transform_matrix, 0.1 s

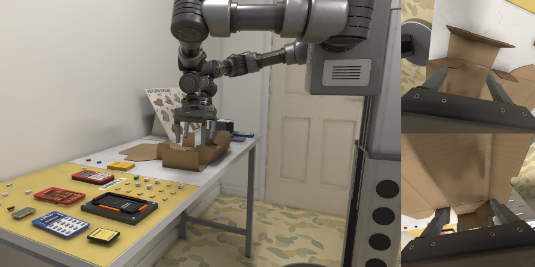R 521 40 92, 2 43 -90, -100 4 0, 98. L 521 127 90, 1 0 -100, 100 -3 1, 88. Base. Camera 185 1013 308, 31 -93 -20, -95 -32 0
right matrix: -0.032 -0.999 0.019 0.521 -0.901 0.037 0.433 0.040 -0.433 -0.003 -0.901 0.092; gripper: 0.098
left matrix: 0.025 1.000 0.014 0.521 1.000 -0.025 0.000 0.127 0.000 0.014 -1.000 0.090; gripper: 0.088
base: 0.000 0.000 0.000

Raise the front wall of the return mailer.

right matrix: -0.033 -0.999 -0.005 0.487 -0.925 0.029 0.380 0.032 -0.379 0.017 -0.925 0.104; gripper: 0.101
left matrix: 0.030 0.998 0.054 0.520 1.000 -0.030 -0.004 0.130 -0.003 0.054 -0.999 0.069; gripper: 0.089
